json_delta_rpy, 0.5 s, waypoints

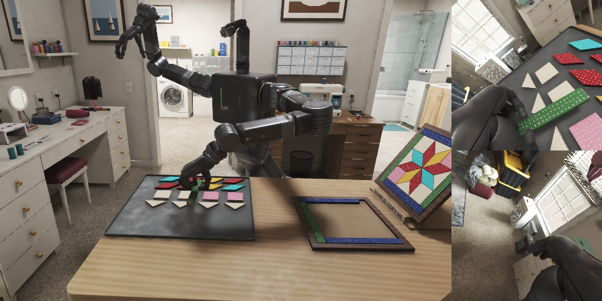R 344 -394 474, 0 0 -100, 100 0 0, 96, tips 15 -12 123, 21 106 124, 4 106 125, -13 107 122, -28 104 102. L 529 236 69, -1 -1 -100, -65 76 0, 10, tips 18 -29 107, 18 -63 108, 7 -45 64, -10 -42 58, -21 -41 52. Base. Camera 1059 851 514, -69 -63 -35, -67 74 1

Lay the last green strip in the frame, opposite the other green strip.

{"right": {"position": {"x": -1.2, "y": 1.0, "z": 0.7}}, "left": {"position": {"x": -112.5, "y": 164.2, "z": 0.2}, "rotation": {"roll": -0.9, "pitch": 1.1, "yaw": 0.2}, "grip": 0.00, "thumb": {"thumb_x": 0.6, "thumb_y": -3.5, "thumb_z": -2.1}, "index": {"index_x": 0.2, "index_y": 4.2, "index_z": -2.2}, "middle": {"middle_x": 0.0, "middle_y": 0.0, "middle_z": -0.1}, "ring": {"ring_x": -0.1, "ring_y": -0.2, "ring_z": -0.3}, "little": {"little_x": 0.8, "little_y": 0.9, "little_z": 0.6}}, "base": {"forward": -0.1, "left": 0.1, "turn_left": 0.0}}
